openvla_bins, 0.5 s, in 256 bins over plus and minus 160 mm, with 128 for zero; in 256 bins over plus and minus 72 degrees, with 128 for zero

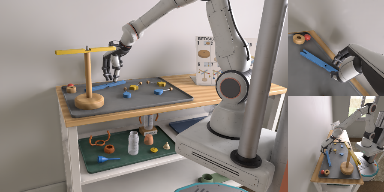R -172 -98 1276, -5 93 36, -68 -30 67, 29, tips 21 41 177, 33 92 178, 9 92 178, -14 57 94, -30 55 85. Camera 431, 4 -93 -36

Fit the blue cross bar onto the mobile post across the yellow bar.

128 144 134 128 128 128 55 128 128 128 128 128 128 128 128 128 128 128 128 128 128 128
